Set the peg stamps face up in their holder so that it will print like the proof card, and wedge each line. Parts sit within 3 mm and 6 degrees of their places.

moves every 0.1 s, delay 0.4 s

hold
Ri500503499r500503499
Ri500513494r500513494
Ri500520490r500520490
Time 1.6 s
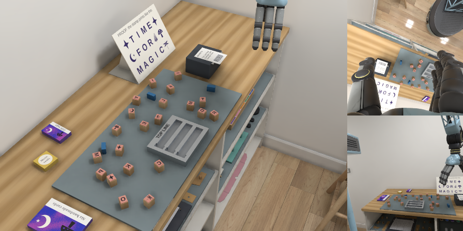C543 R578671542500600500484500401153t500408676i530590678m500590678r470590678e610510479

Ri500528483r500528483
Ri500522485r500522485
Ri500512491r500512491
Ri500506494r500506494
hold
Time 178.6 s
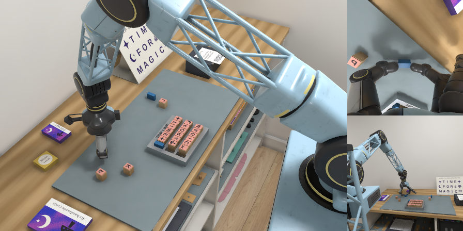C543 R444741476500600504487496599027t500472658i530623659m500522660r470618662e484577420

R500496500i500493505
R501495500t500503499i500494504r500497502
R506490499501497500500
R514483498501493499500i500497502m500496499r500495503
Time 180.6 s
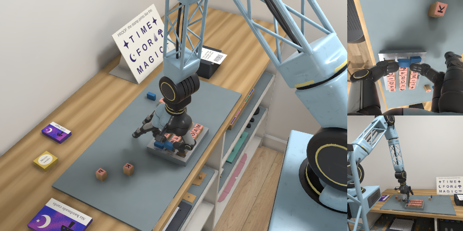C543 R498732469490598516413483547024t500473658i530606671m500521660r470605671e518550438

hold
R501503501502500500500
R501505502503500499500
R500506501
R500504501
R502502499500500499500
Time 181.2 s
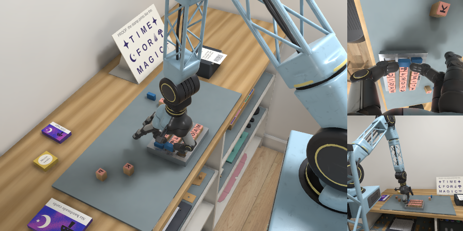C543 R498732469490598516413483547024t500473658i530606671m500521660r470605671e518551440

R502501498
R500501498499500497500
R500503501497500495500
R499503502495500492500
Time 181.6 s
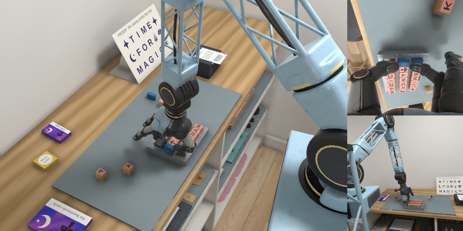C543 R498734470491598518413483547024t500473658i530606671m500521660r470605671e515553438

R497503502495501491500
R497503501497501494500
R499503501
R501503501500500501500
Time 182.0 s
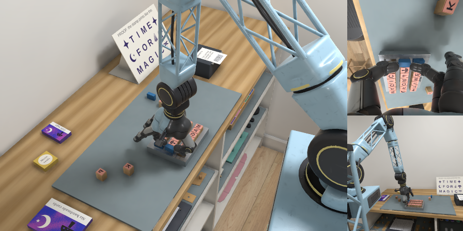C543 R499735470494598517413487547024t500474658i530606671m500521660r470605671e512554437

R501503501499500502500
hold
hold
hold
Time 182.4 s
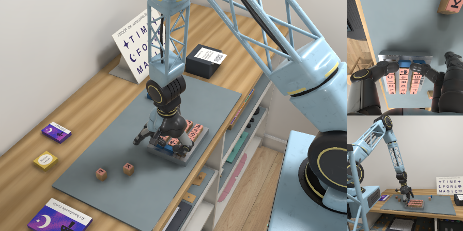C543 R498736470503599512412496548024t500474658i530606671m500521660r470605671e508556434

hold
Rt500502500
R500500500t500501500m500499500
R500498500t500499500m500501500
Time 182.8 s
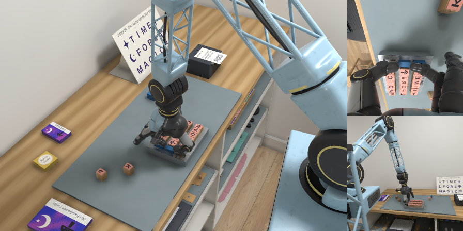C543 R498737470501599511412495548024t500473658i530606671m500521660r470605671e510556437

R500496501
R499492502500502500500t500498500m500502500
R499489505500506500500t500497500i500507495m500505500r500507496
R497489512500515501500t500494500i500513491m500508500r500513492
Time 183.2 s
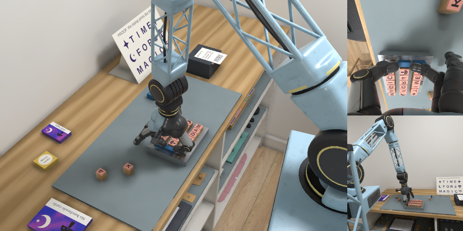C543 R498737470501599511412495548024t500473658i530606671m500521660r470605671e510556437

R495493519499525501500t500494500i500515489m500508500r500514490
R493497528499535501500t500496500i500512491r500511491
R491499533500541501500i500507494
R491500536500545502500i500504497r500503498
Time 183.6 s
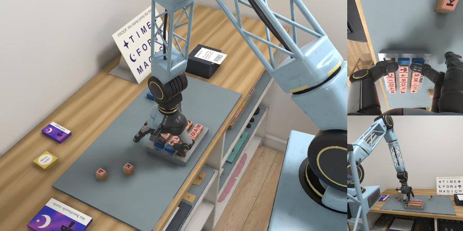C543 R498734471501599511414495551028t500472658i530607670m500523660r470607670e511554436

R491500536500546502500i500502498
R492501537501546502500i500501499r500505496
R490500536501545501500r500506495
R491500536502545501500i500504496
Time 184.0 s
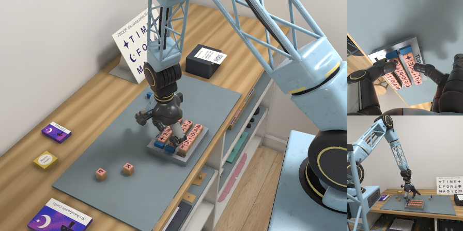C543 R496732481504599509445495583041t500467657i530622659m500531660r470617663e509556435

R491500537502545501500i500505496
R492501537502546501500
R491500537502546501500
R491500537502546501500i500501499
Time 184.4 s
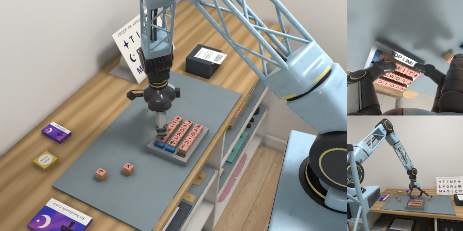C543 R492732496507600506507494600041t500466658i530621660m500531660r470622660e501564435

R492500537502545500500
R492501537502545500500
R491501537502545500500
R492502536502545499500
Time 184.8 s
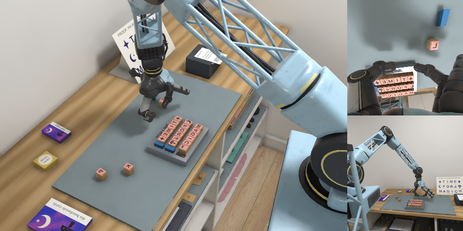C543 R488732511508600503566492575041t500466658i530625657m500531660r470625657e492575434

R493504535502544499500
R493507532502541499500
R494509529502536500500
R496509522501526500500
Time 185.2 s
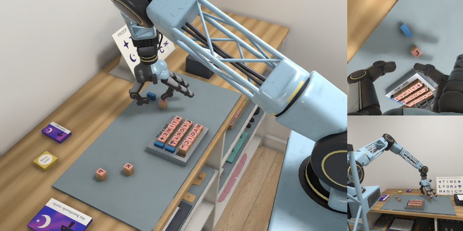C543 R484732526509600500598491520041t500466658i530625657m500531660r470625657e486589437

R497507514500517500500
R498503507500508500500
R499500502501503501500
hold
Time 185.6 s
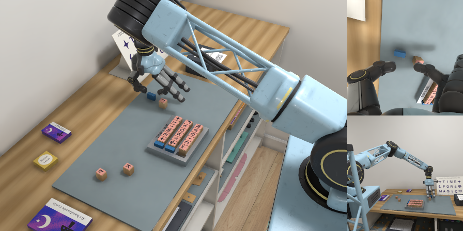C543 R481734539510599496592490463041t500466658i530625657m500531660r470625657e484604444

hold
hold
R500506499
R500511499
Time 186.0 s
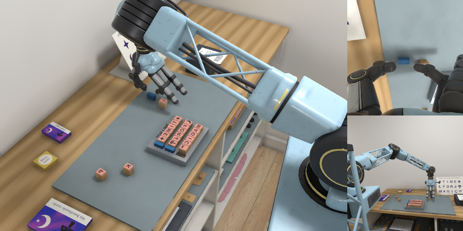C543 R480736542509599495585490448041t500466658i530625657m500531660r470625657e485609447

R500513499499500499500
R500510500
R500506499500500500500
hold
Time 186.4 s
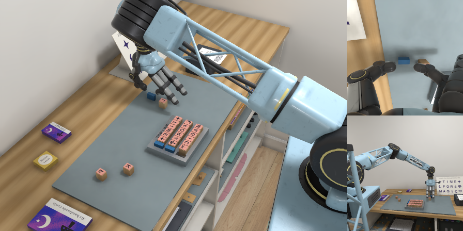C543 R480737542508600495585490448041t500466658i530625657m500531660r470625657e485609447

hold
hold
Rt500503500m500498500
Rt500506500m500495500
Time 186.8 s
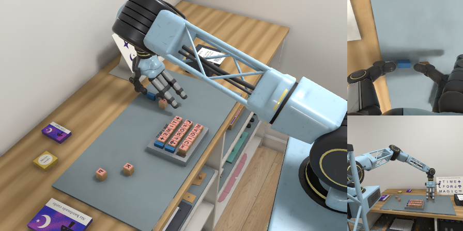C543 R481741542509599495585489448041t500466658i530625657m500531660r470625657e485612448

hold
Rm500495500
Rt500503500m500495500
Rm500495500
Rt500503500m500495500
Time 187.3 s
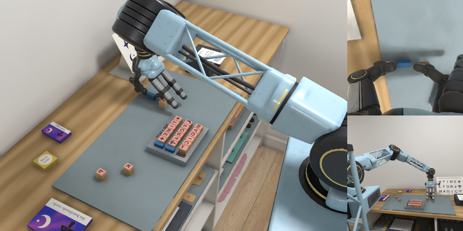C543 R480741542509599495585490448037t500469658i530625657m500529660r470625657e485612448

Rt500499499i500499501m500498499r500499500
Rt500500499i500495504m500497498r500496503
R500500500i500493506r500493506
R500499500t500503499i500493506m500496498r500492506
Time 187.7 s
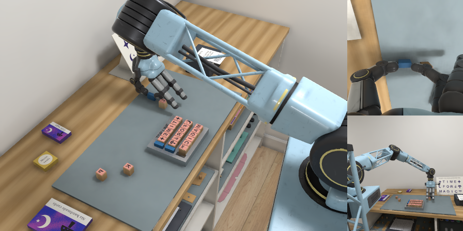C543 R480741542509599495585490448028t500472658i530625657m500524660r470625657e485612447

R500497500i500492506m500496499r500492506
R500497500i500492506r500492506
R500495500r500493505
R501493499500499500500t500503499i500494504r500493505
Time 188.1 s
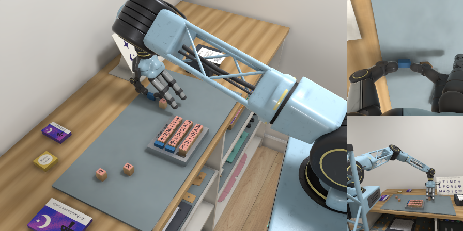C543 R480741542509599495585490448027t500472658i530621660m500522659r470621660e485612447

R502486494500493500500r500494504
R504481487499485500500i500496502
R507476478499474500500i500497502m500496499e497468481
R510477470499465499500
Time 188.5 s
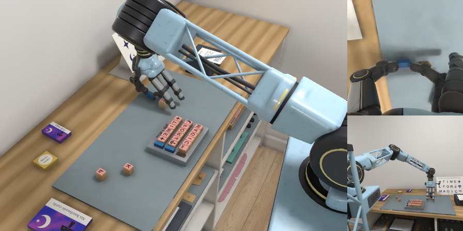C543 R480740542509599495585490448026t500473657i530612667m500521660r470612667e485611447

R511482463499459499500
R512488461499456498500
R513495460498454498500
R513498460498454498500
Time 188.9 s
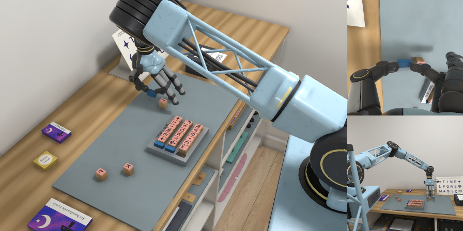C543 R482733537509599496594490466025t500473657i530607670m500522660r470606671e485602443

R513500460499454498500
R513499460500454498500
R514499459500454498500
R514499460500454498500
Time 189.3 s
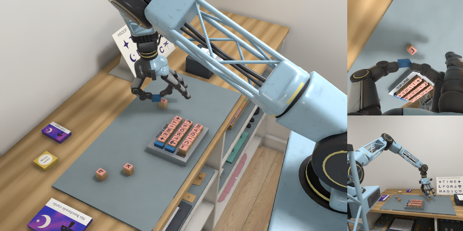C543 R487728522512599502596488526025t500473657i530607671m500522660r470606671e486585433

R514500460500454498500
R513500460500454498500
R514500460500454498500
R514499461501454498500
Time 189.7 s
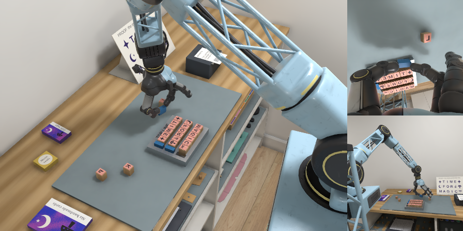C543 R492728506511599509560486579025t500473657i530606671m500522661r470606671e493569429

R514499461501455499500
R514499461501455499500
R514500462501456499500
R513501464500458500500
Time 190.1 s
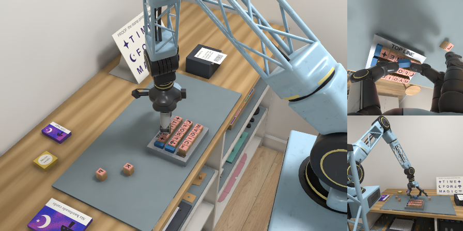C543 R498728490506599515499485599025t500473657i530606671m500522661r470606671e505556430

R511502470500465500500
R509504478500474500500
R505508487500485500500
R502511494499493500500
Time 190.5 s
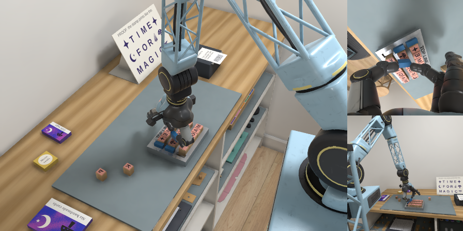C543 R503728475497598519439483578025t500473657i530606671m500522661r470606671e516548433

R502510499t500502500i500499500m500495497
R501507500
R501503500
hold
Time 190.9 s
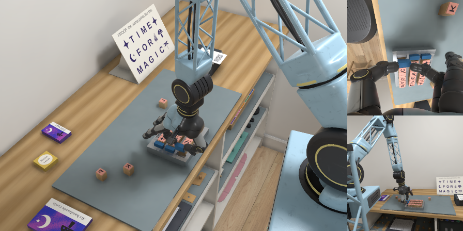C543 R507729465490598517414483548025t500473657i530606671m500522661r470606671e521547437

hold
R500500500
hold
R500501500502500504500
